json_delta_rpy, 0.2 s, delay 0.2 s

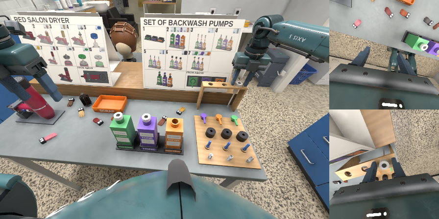R 601 -277 154, 0 -1 -100, -10 -100 1, 42. L 331 351 257, 1 0 -100, 6 -100 0, 76. Base. Head 5 46. Camera 109 7 466, 69 6 -72, 9 -100 0

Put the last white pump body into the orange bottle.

{"right": {"position": {"x": 0.4, "y": -0.1, "z": -0.3}, "rotation": {"roll": 0.0, "pitch": 0.2, "yaw": 0.0}, "grip": 0.12}}
